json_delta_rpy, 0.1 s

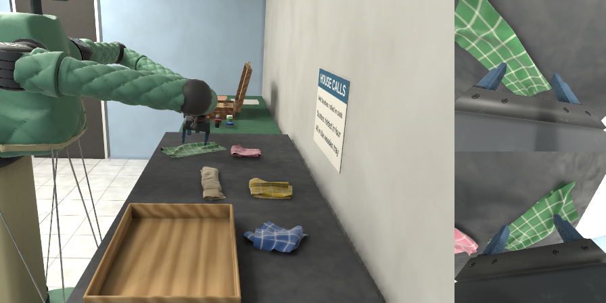R 569 356 922, -17 31 -93, -98 -12 14, 90. L 551 529 924, 8 -15 -99, 31 94 -12, 93. Base. Camera 720 -1458 1431, 0 96 -29, 100 0 2

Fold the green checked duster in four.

{"right": {"position": {"x": 1.5, "y": 3.5, "z": -1.3}, "rotation": {"roll": -0.2, "pitch": -0.7, "yaw": 1.7}, "grip": 0.85}, "left": {"position": {"x": -2.2, "y": -2.9, "z": -1.1}, "rotation": {"roll": 0.2, "pitch": -0.8, "yaw": -3.7}, "grip": 0.86}}
